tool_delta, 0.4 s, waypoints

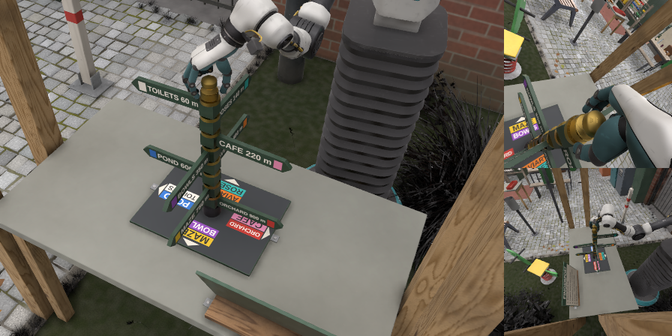R -70 723 917, 0 100 0, -98 0 -19, 49, tips 14 14 124, 24 78 126, 6 78 125, -10 41 58, -22 41 53. Base. Camera 1187, 3 73 68, 100 -4 0

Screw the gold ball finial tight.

R498500500500500397498t501502500i500500500m500500500r500499505l500499505 B500500500
